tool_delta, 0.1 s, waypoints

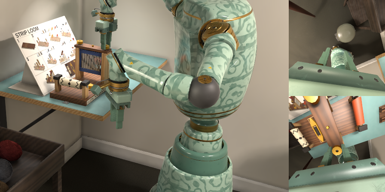R -138 531 1742, 0 100 0, 49 0 87, 29. L -49 617 1171, 0 100 0, -40 0 91, 43. Base. Camera 741, 3 40 91, 100 -7 0

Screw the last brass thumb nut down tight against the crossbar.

R500500502500499579495 L500500500500499502500 B500500500
